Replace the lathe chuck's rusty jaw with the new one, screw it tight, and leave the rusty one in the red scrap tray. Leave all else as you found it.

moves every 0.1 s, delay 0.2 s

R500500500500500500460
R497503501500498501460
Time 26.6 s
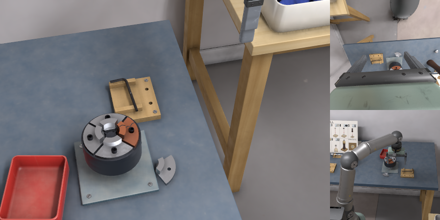C550 R533623405500600500524500403110e611558360

R493508504500494502460
R486517507499487504460
R478527511498480506460
R472534513499473509486
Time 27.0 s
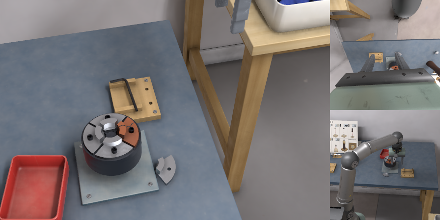C550 R531625406498600500531500405043e610558360

R469538514501467512500
R468538514502463514500
R468539514504461515500
R468539513506460516500
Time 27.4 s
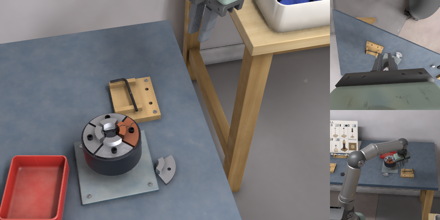C550 R520638411486599496563505422016e603561366

R468538512508460517500
R468539512509463516500
R468539511510467516500
R471536509509473514500
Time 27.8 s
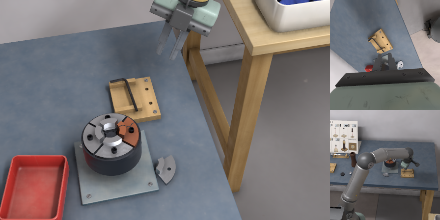C550 R504658418466594489593531480016e596567378

R476531507507479511500
R482524503506486508500
R488515501504492505500
R494507499502496503500
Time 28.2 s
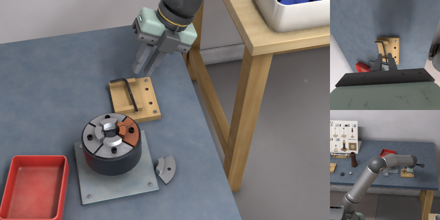C550 R492673421455588485586548519016e590577392

R498503500
hold
hold
hold
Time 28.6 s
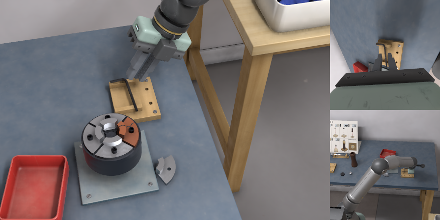C550 R490676421452587485583550525016e589580395

R498504499500499500500
R495509499
R492513498
R492515498
R494513498
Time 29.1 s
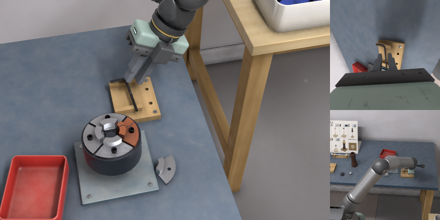C550 R489679421452587485583550526016e588581396

R496508499
R497504499
R499501500
hold
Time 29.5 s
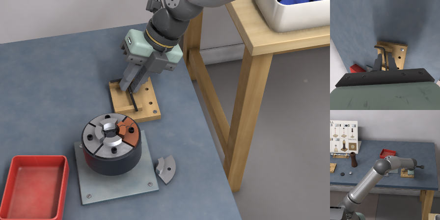C550 R486683420452587485583550526016e584585398

R500500500500500500484
R500500500
hold
hold
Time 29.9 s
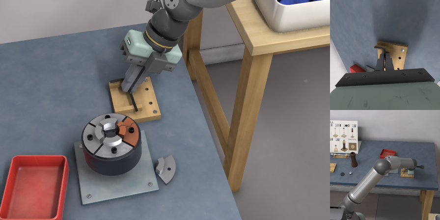C550 R486684420452587485583550526004e584585398

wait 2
R500494500
R500489500500502498500
R502487502502512492500
R505489503503524485500
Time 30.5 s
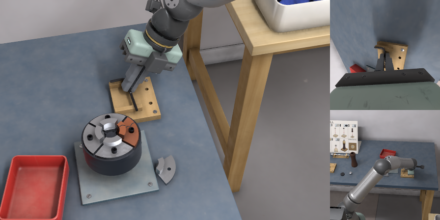C550 R486684420452587485583550526004e584585397

R507491503503532481500
R509494504501536478500
R509496502498537477500
R509497500495538477500
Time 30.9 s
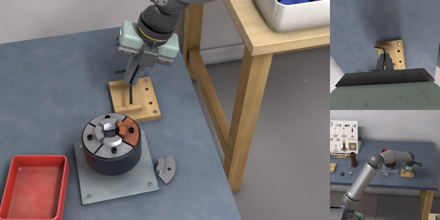C550 R488678421468595500595532499004e578581383

R509498498491538479500
R508499497488537480500
R507499496486536482500
R506500494484537485500
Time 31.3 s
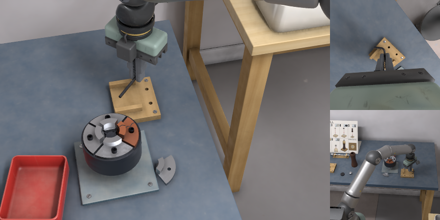C550 R492676421502600500583499444004e565590376

R505499494481537488500
R503498494480535490500
R501498495480534493500
R500498495480533496500
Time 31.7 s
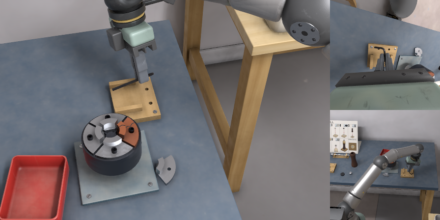C550 R494676419517594470537465414004e558605386

R499499496480531499500
R497498496482530501500
R497499497483529503500
R497499499484527505500
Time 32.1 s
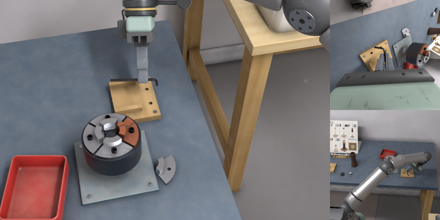C550 R494675417499578438492438422004e563608397

R497501501485526506500e518482505
R497502501487524506500
R498502500491518505500
R499502501495512504500
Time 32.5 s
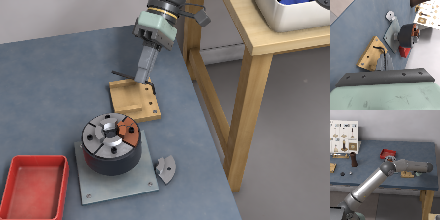C550 R493675416465560428468420449004e571600401

R499501500498506502500
hold
R500500500
hold
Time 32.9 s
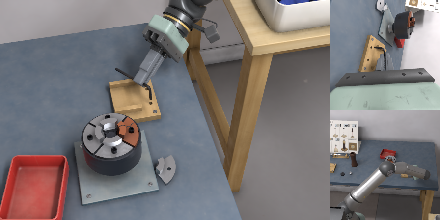C550 R492676416447550431465414464004e575596401

hold
R500505500
R500509500
R499510500499500501500
R500509500
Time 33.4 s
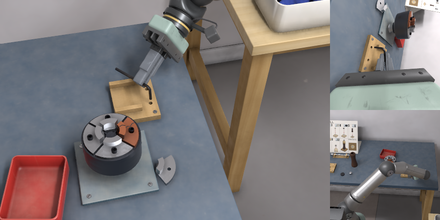C550 R492676416448551432464414464004e575597402

R500508500
R500507500
R500507500
R500506500
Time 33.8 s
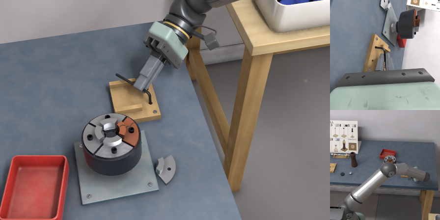C550 R492681416447549431465413464004e574599403

hold
hold
R500501500500500499510
R500501500500500499508
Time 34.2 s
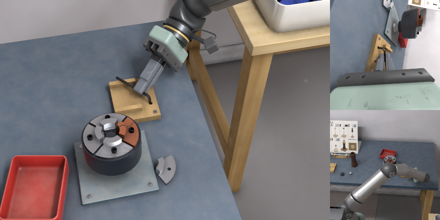C550 R492683416447549431466413464004e574600404

hold
hold
R500501500501500500500
R500501500505499497500
R500502500509499493500
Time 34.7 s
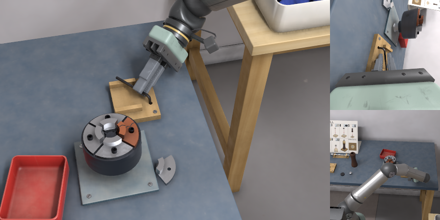C550 R492683416447550431465413464012e574600404

R500502500513499489500
R501502501516499487500
R501501501518499486500
R502501501518499486500
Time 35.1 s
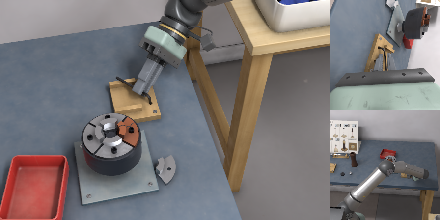C550 R492683416454563437458422454012e572597398

R502501499518499486500
R502502498518499486500
R502502498518499486500
R503501498518499486500
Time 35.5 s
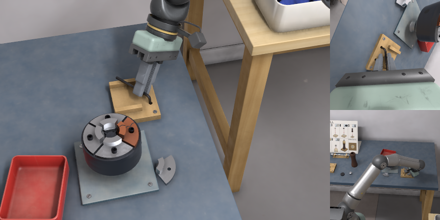C550 R493684416471585457444448435012e568592386

R505501497517499486500
R506502497517499486500
R506502497514499489500
R505501496509499493500
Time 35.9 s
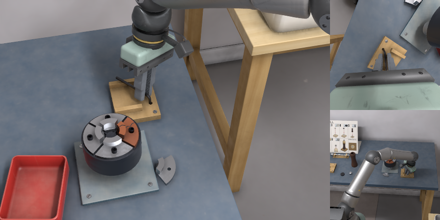C550 R494684415489597478438476425012e563591372

R504501498504500496500
R501501499501500499488
hold
hold
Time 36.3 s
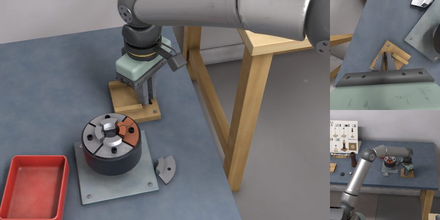C550 R497685414504600496437499423012e560592364

hold
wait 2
R500495500
R500489500500501500500
R499483498501506500500
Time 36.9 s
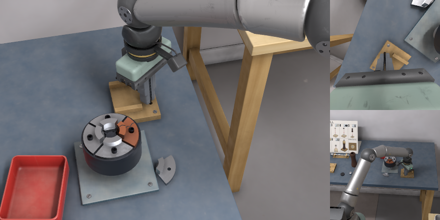C550 R497685414504600496437499423004e560591364

R499480494501514500500
R499474484501526499500
R498468477502537499500
R497468473502543499500e506490471
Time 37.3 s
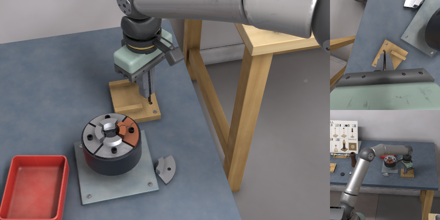C550 R497678413503600497429500430004e562589362

R497471474502546500500e505493471
R497475475502546500500
R498477475502546500500
R498478476501546500500
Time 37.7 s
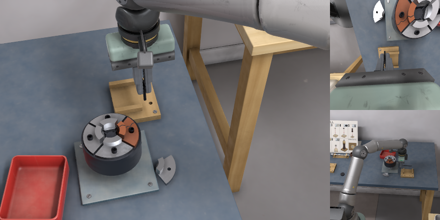C550 R495665402502600498401502485004e564584350

R497479476501546500500
R497481475501546500500
R497484474501545500500
R498489475501542501500
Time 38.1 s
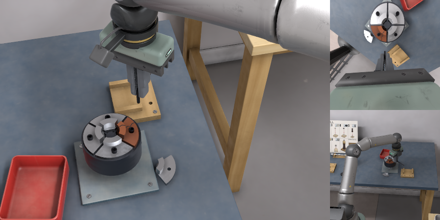C550 R494655391501600499415501553004e567582340

R498496477501538501500e501504477
R498504485500527500500
R499509493500515500500
R500506499500507500500
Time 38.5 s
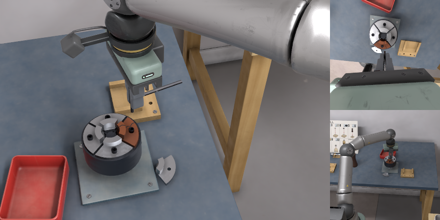C550 R493650380500600500464500593004e568583330

hold
hold
hold
hold
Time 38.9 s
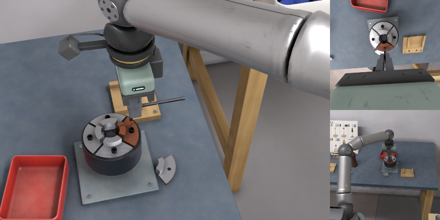C550 R493652378500600500478500598004e567584328

R500506500
R499512500
R499514500
R500512500
R500509500
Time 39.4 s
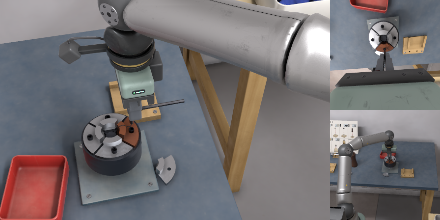C550 R492655378500600500478500598004e567585328

R500506499
R500503500
hold
hold
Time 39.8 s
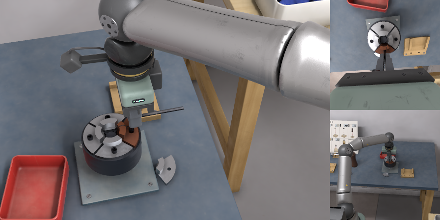C550 R492659378500600500478500598004e566586327

R500500501500487500500
R499500501500471501500
R499500502500459501500
R498500502500451500500
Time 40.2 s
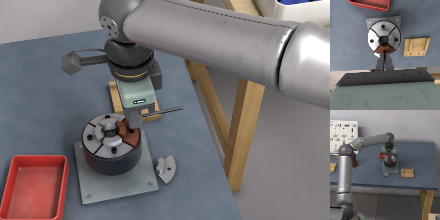C550 R492659378500600500470500595004e566586328

R498500502500448500500
R497500501500447500500e502495512
R497500501500446500500
R497500500500446500500
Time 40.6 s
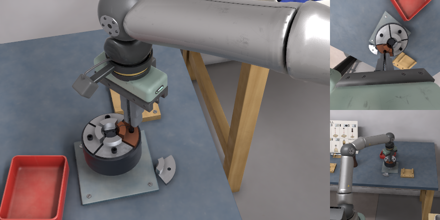C550 R492659379500600500421500561004e568582334

R497500499500447500500
R497500499500447500500
R498500498499446500500
R498500498499447500500
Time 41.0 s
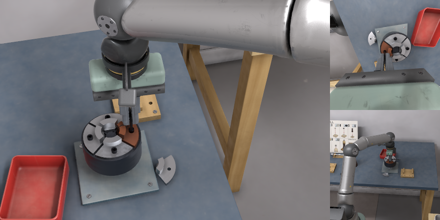C550 R490659379500600500404500474004e569580340

R499500497500447500500
R499500497500446500500
R500500497500446500500e502498508
R500500497500447500500
